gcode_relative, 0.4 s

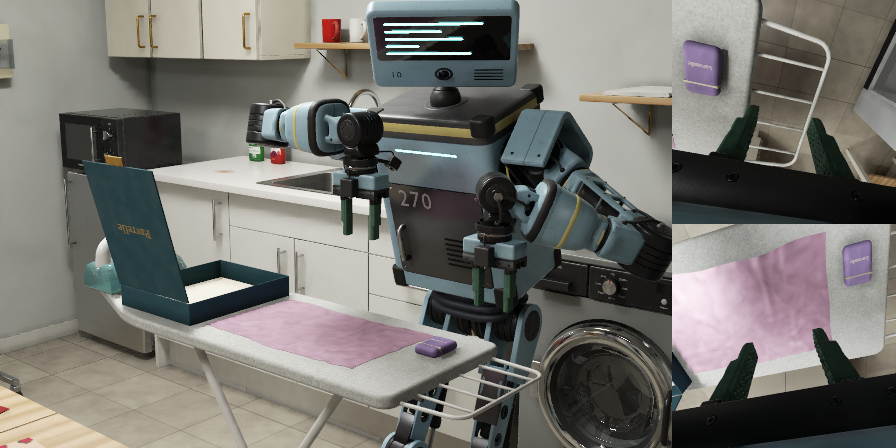R 398 39 1108, -1 0 -100, 0 100 0, 60. L 362 336 1009, -1 0 -100, -1 100 0, 53. Base. Camera 1794 1255 1516, -72 -66 -21, -68 74 -1

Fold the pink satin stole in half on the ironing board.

T1 G91 G1 X-30.3 Y20.0 Z-39.4 A-0.1 B-0.2 C0.5 S45.9
T2 G91 G1 X60.6 Y-73.8 Z-13.4 A0.3 B-0.3 C0.0 S41.6
